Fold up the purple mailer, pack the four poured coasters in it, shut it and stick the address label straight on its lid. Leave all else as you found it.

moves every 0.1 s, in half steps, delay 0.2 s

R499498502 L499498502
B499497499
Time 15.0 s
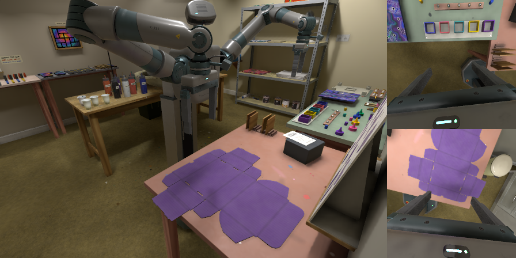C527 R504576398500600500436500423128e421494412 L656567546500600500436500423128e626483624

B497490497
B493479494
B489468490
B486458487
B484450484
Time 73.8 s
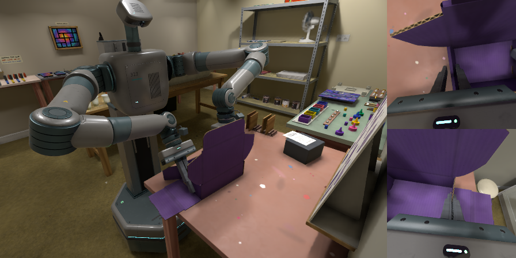C527 R497630376538577449420500440002e414554353 L536626413513598484420501441027e574531487

L503502501502500499473
hold
hold
hold
hold
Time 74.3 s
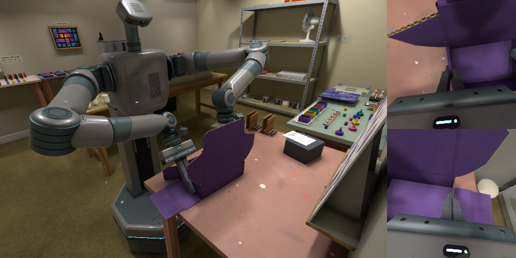C527 R497630376538577449420500440002e414554353 L535626412513598483419501441008e574531487

hold
L513494506497504492519
L517488508492512484500
L517476508483520468500
L506466501476530458500
L500462496482542452500
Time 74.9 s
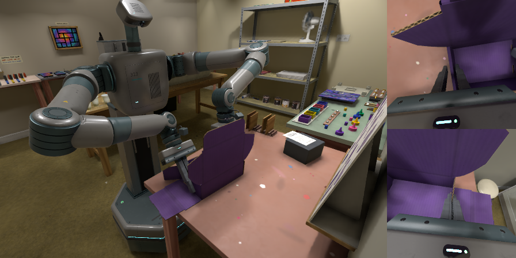C527 R497630376538577449420500440002e414554353 L537625413517597480417503444028e575530489

L496464493494552449500
L495470492506560449500e463450452
L496474490514562451500
L496482490524564455500
L495488492530562458500
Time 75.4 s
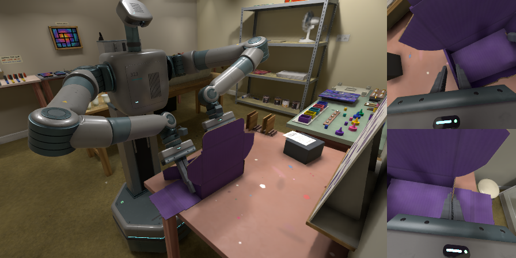C527 R497630376539577450420501440002e414554353 L536619412537585463408528473028e570522482

L496494493538562462500
L496500493542560465500
L496506493545560467500
L494512494543558471500
L497522495534544479500
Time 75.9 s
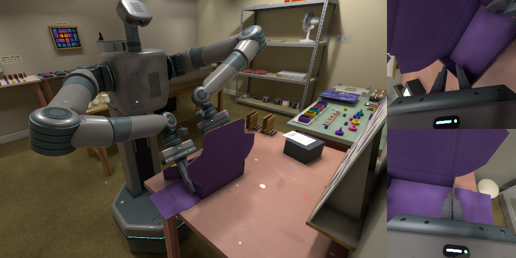C527 R497630376538577449420501440002e414554353 L535617411544582464418553523029e561512474

L498534497521528489500
L499542498
L502548499504504502500
L502548499
L502548499
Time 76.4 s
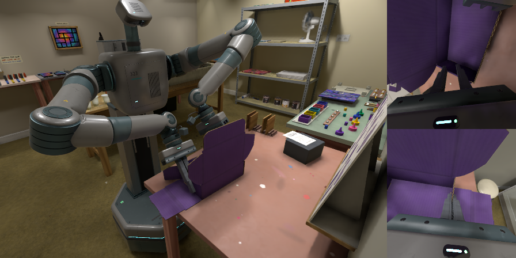C527 R497630376538577449420500440002e415554353 L534618410547582467435558549030e556509468

L502546499508502509506
L502546499
hold
hold
hold
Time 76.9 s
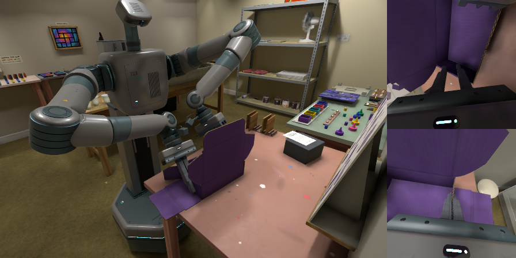C527 R497630376538577449420500440002e414554353 L534618410550580466436560548031e555510467

hold
L500524496507502515510
L496502493507504515509
L494472490508514516500
R498536497505498504500 L482452494509524518500
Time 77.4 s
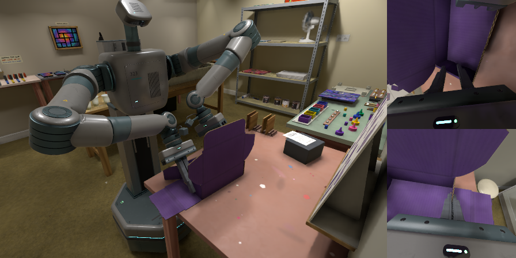C527 R497630376538577449420501440002e414554353 L533619410548581467435558549041e555510468

L473442510511528517500e519440564
L466450526510526515500e514446557
L460472542510518513500
L456490554509510511500
L453502560510504508500
